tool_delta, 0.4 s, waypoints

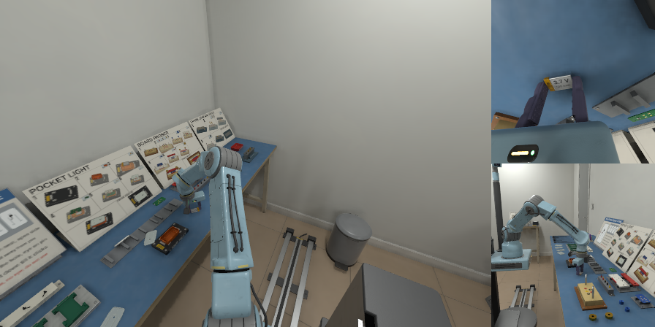R -276 676 654, 0 100 0, -91 0 -42, 40. Base. Camera 691, 0 52 85, 100 0 0

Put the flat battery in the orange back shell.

R500500500500500500492 B500500500
